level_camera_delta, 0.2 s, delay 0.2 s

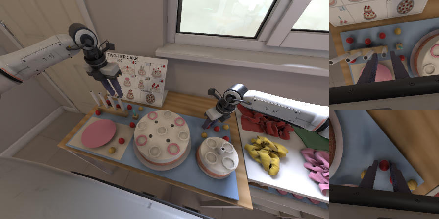R 241 517 339, -6 99 13, 91 0 42, 36. L -242 362 425, 3 99 13, 96 0 -26, 36. Base. Camera 554, 0 75 66, 100 0 0

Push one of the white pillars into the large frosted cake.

R500500500500500500489 L500500500 B500500500
